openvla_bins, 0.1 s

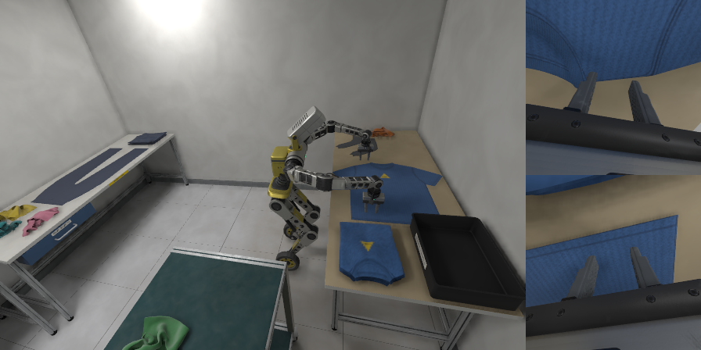R 646 212 1466, 13 83 54, -96 -4 28, 46. L 809 -130 1959, 13 84 53, -96 -3 29, 46. Base. Camera 1913, -13 -83 -54

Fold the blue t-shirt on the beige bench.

128 132 130 128 128 128 106 129 132 130 128 128 128 106 128 128 128
